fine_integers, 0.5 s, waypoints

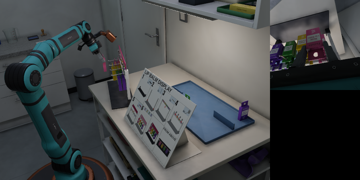R 485 232 212, 38 -18 -91, 42 91 0, 45. Base. Camera -151 -1142 809, 46 74 -49, 82 -56 -8
48507,23160,21218,5828,26542,-1296,4509,0,0,0

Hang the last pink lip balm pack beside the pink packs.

49645,24580,17415,5823,26560,-1235,4332,1,1,0
